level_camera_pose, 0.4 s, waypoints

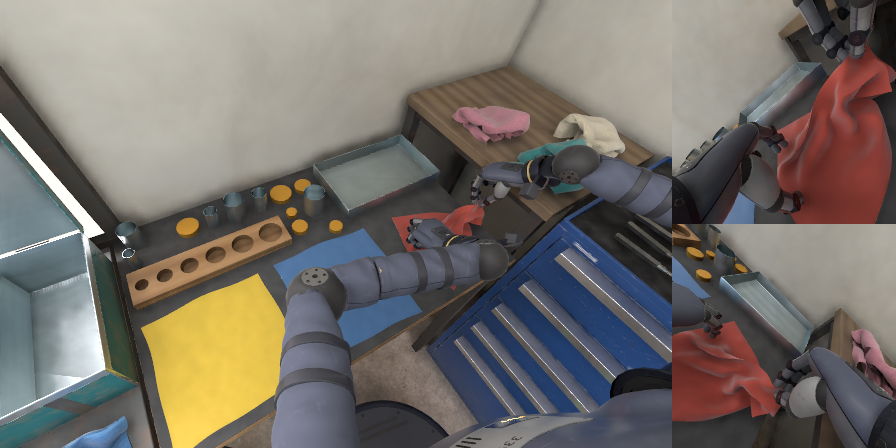R 403 570 522, 2 100 2, -62 0 78, 0, tips 17 42 123, 23 55 125, 6 52 124, -10 43 56, -22 42 51. L 263 643 427, -8 98 18, 39 20 -90, 65, tips 15 -6 124, 23 -87 125, 6 -86 126, -10 -40 66, -22 -40 59. Base. Camera 665, 6 80 60, 100 -8 0
R601642381502600502438500578000t500500500i500500500m500500500r500500500l500500500 L566661357492598518539520410065t500500500i500500500m500500500r500500500l500500500 B500500500

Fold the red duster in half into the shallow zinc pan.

R602643381499600501439499579000t500512495i498492497m500494497r500500501 L566662357495599511540512409071t498505500i501500500l500500499
